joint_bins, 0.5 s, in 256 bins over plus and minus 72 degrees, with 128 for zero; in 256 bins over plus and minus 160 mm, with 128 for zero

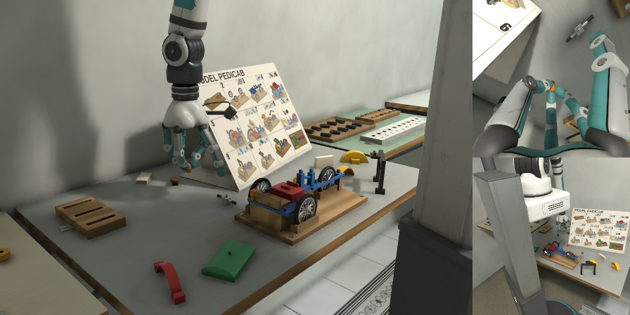R joints -41 72 94 1 14 -62, 426 320 80, 0 0 -100, -21 98 0, 6, tips 0 -9 145, 91 -29 144, 7 10 146, -6 9 146, -89 -29 145. Torso joints 976. Base. Camera -431 576 388, 87 -38 -31, -40 -91 0

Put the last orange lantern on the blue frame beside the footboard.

128 120 134 128 130 128 47 128 128 128 128 128 128 128 128 128 128 128 128 128 128 128 128 128 128 128
